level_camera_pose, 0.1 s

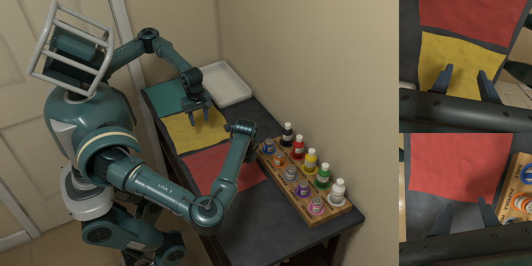R 42 987 849, -5 99 16, 69 -8 72, 47. L -108 978 1095, 1 100 0, -92 1 -39, 47. Base. Camera 1897, -8 69 72, 99 11 0
R511747462495599516569492572047 L473744524501600500408501461047 B500500500

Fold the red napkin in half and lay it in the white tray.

R508749461493598518578494562047 L476748519501600500408501461047
